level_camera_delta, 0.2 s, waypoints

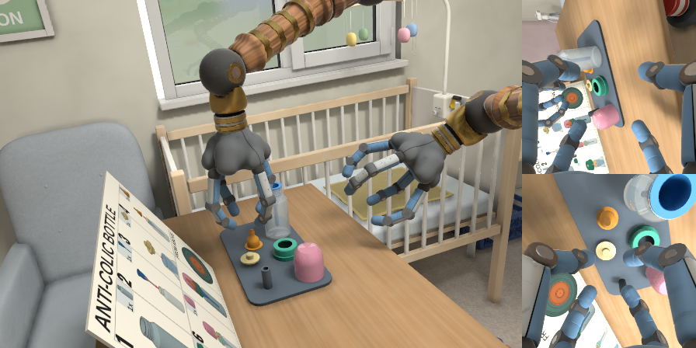R -75 375 718, 1 100 0, 68 -1 -73, 56, tips 0 -38 179, 38 0 179, 0 38 179, -38 0 179. L 176 390 780, -81 57 11, 50 58 65, 104, tips 0 62 179, 61 0 179, 0 -61 179, -62 0 178. Camera 497, -4 38 93, 99 12 0

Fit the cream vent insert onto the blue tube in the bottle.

R497537496500497501499t500499500i500500500m500500500r500500500 L500500500500500500501t500500499i501500500m500499500r500500500
